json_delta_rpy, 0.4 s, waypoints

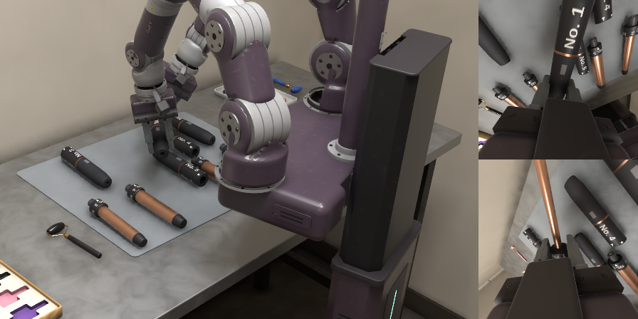R 479 -108 961, 37 31 -87, -67 -56 -49, 34. L 374 16 963, -14 -11 -98, -75 -64 17, 34. Base. Camera -497 1322 1814, 40 -78 -49, -87 -49 7

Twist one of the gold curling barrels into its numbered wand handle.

{"right": {"position": {"x": -2.7, "y": 3.3, "z": 0.1}, "grip": 0.00}, "left": {"position": {"x": -0.2, "y": -0.1, "z": 0.5}, "rotation": {"roll": -0.1, "pitch": -0.1, "yaw": -0.1}, "grip": 0.00}, "base": {"forward": 0.1, "left": -0.2, "turn_left": 0.0}}
